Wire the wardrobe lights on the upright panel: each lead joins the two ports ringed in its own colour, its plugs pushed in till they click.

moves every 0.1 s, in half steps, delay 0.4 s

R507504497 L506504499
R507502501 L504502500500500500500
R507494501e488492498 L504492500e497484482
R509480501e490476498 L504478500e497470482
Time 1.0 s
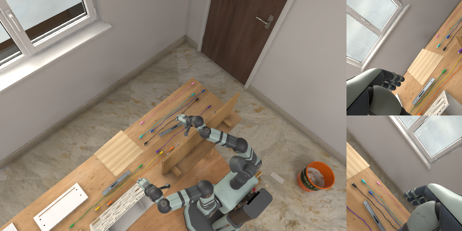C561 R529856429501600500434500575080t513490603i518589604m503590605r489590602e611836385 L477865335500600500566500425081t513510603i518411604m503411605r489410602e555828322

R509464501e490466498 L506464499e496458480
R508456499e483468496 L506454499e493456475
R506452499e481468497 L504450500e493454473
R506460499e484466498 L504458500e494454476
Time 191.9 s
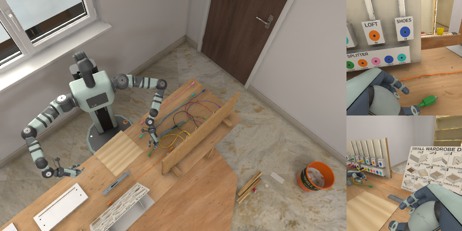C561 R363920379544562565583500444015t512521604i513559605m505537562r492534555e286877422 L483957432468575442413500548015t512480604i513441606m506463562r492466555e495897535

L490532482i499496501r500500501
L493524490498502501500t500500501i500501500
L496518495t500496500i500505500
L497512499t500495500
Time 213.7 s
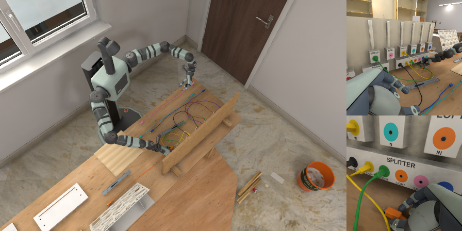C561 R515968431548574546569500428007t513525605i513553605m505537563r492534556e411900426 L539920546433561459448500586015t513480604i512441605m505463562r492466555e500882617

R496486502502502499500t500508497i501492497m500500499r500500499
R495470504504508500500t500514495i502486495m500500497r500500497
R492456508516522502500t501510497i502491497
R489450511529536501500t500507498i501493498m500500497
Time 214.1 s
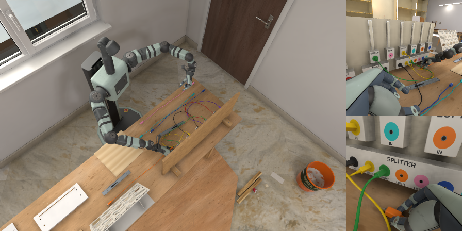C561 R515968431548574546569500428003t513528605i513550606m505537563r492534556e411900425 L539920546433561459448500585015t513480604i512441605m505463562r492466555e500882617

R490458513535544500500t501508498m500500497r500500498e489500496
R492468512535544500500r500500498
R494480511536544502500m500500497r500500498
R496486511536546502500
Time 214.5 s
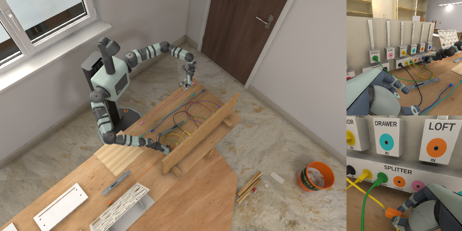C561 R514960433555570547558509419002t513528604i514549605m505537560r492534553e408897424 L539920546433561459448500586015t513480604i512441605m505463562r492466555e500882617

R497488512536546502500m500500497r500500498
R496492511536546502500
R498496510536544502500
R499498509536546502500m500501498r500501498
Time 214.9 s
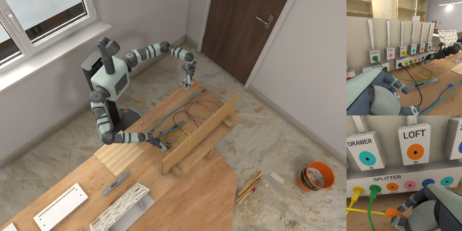C561 R514955435569559542529532410002t513528605i513549605m505537557r492534551e408897424 L539920546433561459448500585015t513480604i512441605m505463562r492466555e500882617

R503500507536546502500
R505502507536546502500e536518524
R504504505536546502500
R503504503536546502500t502508498r500501499
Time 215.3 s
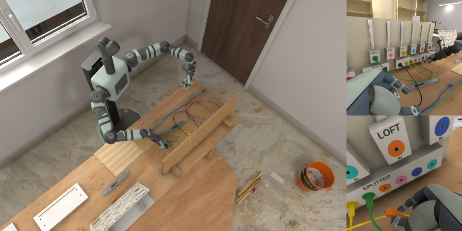C561 R514954437581550532499554416002t513528605i513549605m505537554r492534549e412899426 L539920546433561459448500585015t513480604i512441605m505463562r492466555e500882617

R509504501536546502500
R512506497534546503500t501508497i502491497
R517506493534546503500
R520506487533542501500
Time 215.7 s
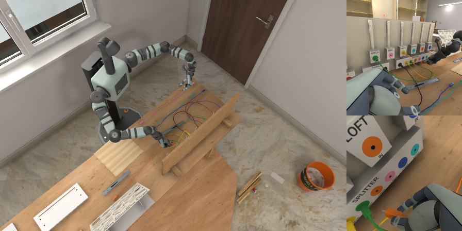C561 R516954437588545515473573437002t513528605i513549605m505538553r492535548e419902430 L539920546433561459448500585015t513480604i512441605m505463562r492466555e500882617

R519504483522530499500
R514502483511514500500
R508498488
hold
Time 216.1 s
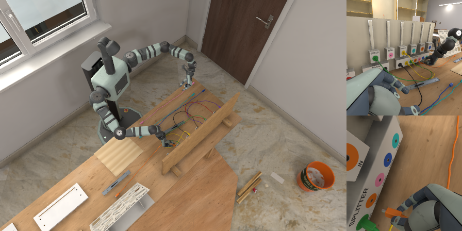C561 R520956435589545497456584469002t513528604i514549606m505538553r492536547e427902436 L539920546433561459448500585015t513480604i512441605m505463562r492466555e500882617

hold
hold
R501500497501508502500
R505502496503514503500
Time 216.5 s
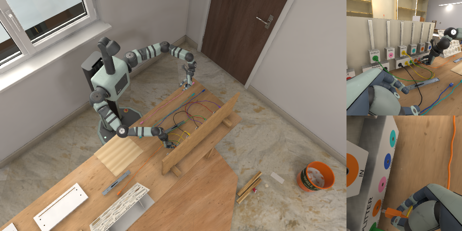C561 R522956433589546494454586475002t513528604i514549605m505538553r492536547e429901438 L539920546433561459448500585015t513480604i512441605m505463562r492466555e500882617

R505502496503512503500
R502500495
R502498495
R502498495
hold
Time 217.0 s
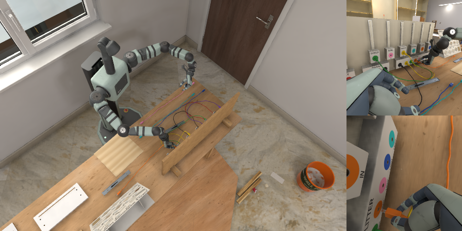C561 R523957432588547489452585479002t513528604i514549605m505538553r492536547e432901441 L539920546433561459448500585015t513480604i512441605m505463562r492466555e500882617

hold
hold
R497498499t501510497i501490496
R498496496500502500500t501511497i501489496
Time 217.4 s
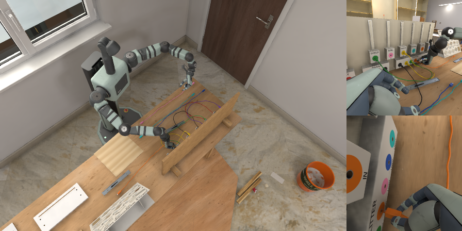C561 R524957431587547489451585480002t513528604i514549605m505538553r492536547e433900441 L539920546433561459448500586015t513480604i512441605m505463562r492466555e500882617

R502496495r500501500
R503498492
R503498492
R503498492t502513496i502487495
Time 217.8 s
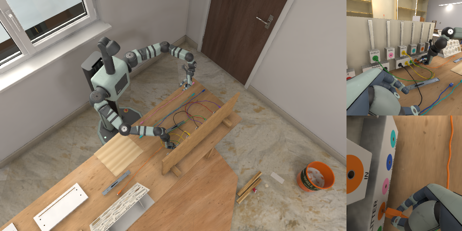C561 R524957431587548488451585481002t512529604i514549605m505538553r492536547e433900441 L539920546433561459448500585015t513480604i512441605m505463562r492466555e500882617

R504500494t503515495i503485494
R502500495t503517494i503483493
Rt504519493i504480492m500500499
Rt504521492i503478490
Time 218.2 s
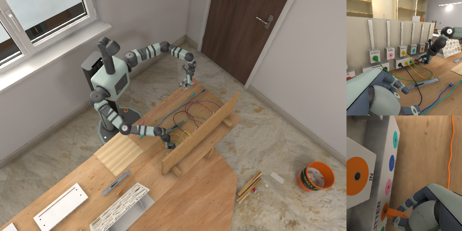C561 R525957430587548488451585481001t511529604i513549605m505538553r492536547e434899442 L539920546433561459448500585015t513480604i512441605m505463562r492466555e500882617

Rt505522491
Rt505525489i505474487
R504498494t506528486i505470483
R507498491t506529485i505469482
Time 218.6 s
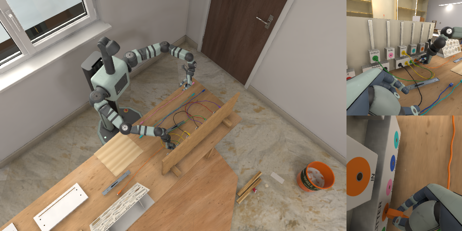C561 R525957430587548488451585481001t510530604i513549606m505538553r492536547e435899443 L539920546433561459448500585015t513480604i512441605m505463562r492466555e500882617

R511496489
R511494489
R511492489
R512492488
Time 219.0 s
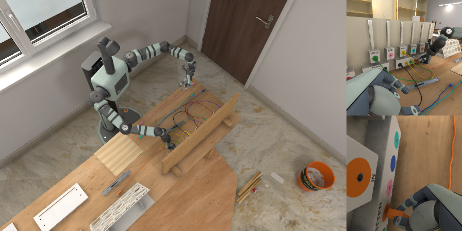C561 R526957429587548488451585481000t509531603i514549606m505538552r492536547e435899443 L539920546433561459448500586015t513480604i512441605m505463562r492466555e500882617

hold
hold
R509494492
hold
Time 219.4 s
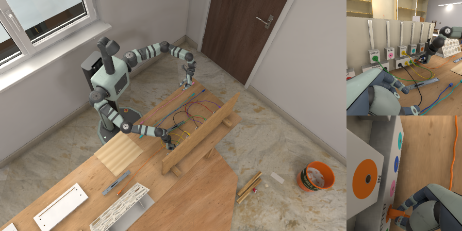C561 R526957428587549488450584481000t507533603i513550606m505538552r492536547e437898445 L539919547433561459448500585015t513480604i512441605m505463562r492466555e500882617

hold
R504496494t508521491i505474488
R498498496t503507498i502491497
R497498497t500499500i500501500
R495496498
R488490498t500499500
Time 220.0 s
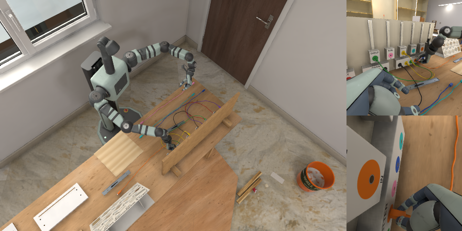C561 R527957428587549488450584481000t506534602i513551606m505538552r492536547e437898445 L539919546433561459448500585015t513480604i512441605m505463562r492466555e500882617

R478480499497498499500t501499500i500500499
R462464497497494497500t501497500i500502499
R449452493493486494500t502493501i499505499m500499502r500499502e450506454
R441448488485472491500t504490501i499506500m500499504r500499504e427506442
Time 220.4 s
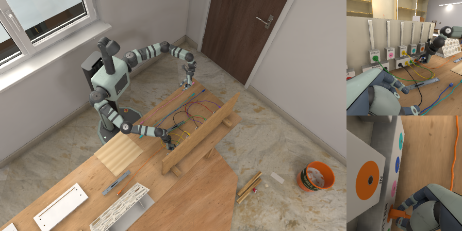C561 R526956428587548488451585481001t505532603i513553606m505538552r492536547e435898443 L539920546433561459448500585015t513480604i512441605m505463562r492466555e500882617

R437450486477460488500t505492501m500498507r500499504
R437450486474454485500t504494501m500500504r500499505
R438454487474452485500t503497501m500500502r500499504
R440456487474452485500m500500502
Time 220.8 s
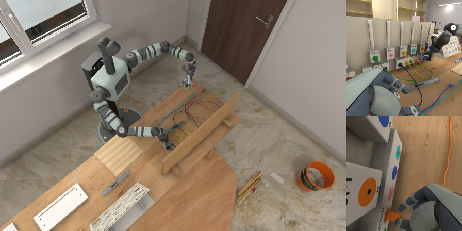C561 R519948427589545492455585474006t507528603i513556605m505537553r492536548e424899433 L539920546433561459448500586015t513480604i512441605m505463562r492466555e500882617

R442458486476452484500m500500502r500499502
R444460487475452482500
R445462484473452483500m500500502
R448464485473452483500m500500502
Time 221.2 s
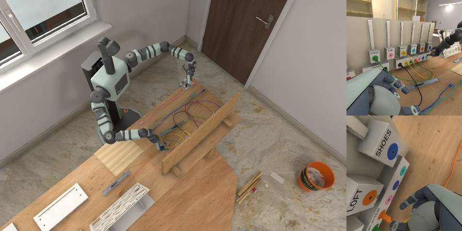C561 R506938424592536515477581447015t512520604i512559605m505537558r492535554e402897422 L539920546433561459448500585015t513480604i512441605m505463562r492466555e500882617

R450464485474452485500
R450466485474452485500m500500502
R451468486473452483500
R451472486473452483500e454494504
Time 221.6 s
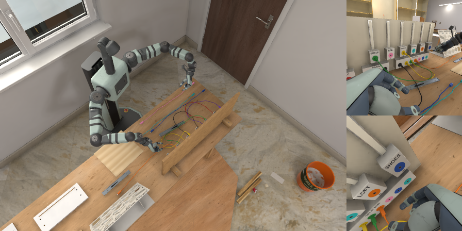C561 R495930422587531539507570429015t512520605i512559605m505536560r492534555e382894418 L539920546433561459448500585015t513480604i512441605m505463562r492466555e500882617

R453472487474452485500m500501500
R455474487474452485500
R456476488473452483500
R457480490473452483500
